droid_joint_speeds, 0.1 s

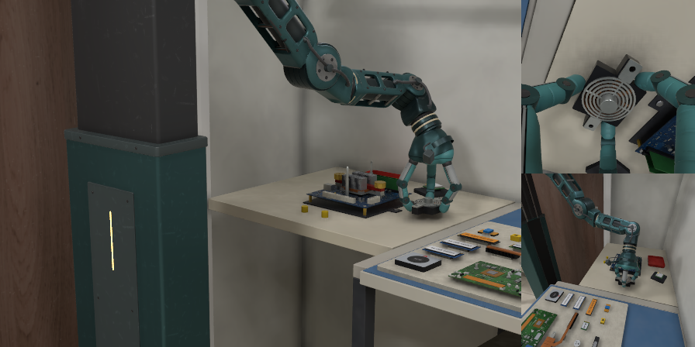R joints 14 33 49 -40 -78 -93, 529 -182 30, -1 1 -100, 6 100 1, 63, tips 0 -37 151, 36 21 152, -36 21 152. Torso joints 768. Base. Camera -990 -1037 496, 73 64 -23, 66 -75 -1

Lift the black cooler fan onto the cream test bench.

[0.01, 0.09, -0.38, -0.05, 0.23, 0.19, 0.68, 0.000, 0.000, 0.000, 0.000, 0.000, 0.000, 0.000, 0.000, 0.000, 0.000, 0.000, 0.000, 0.00]
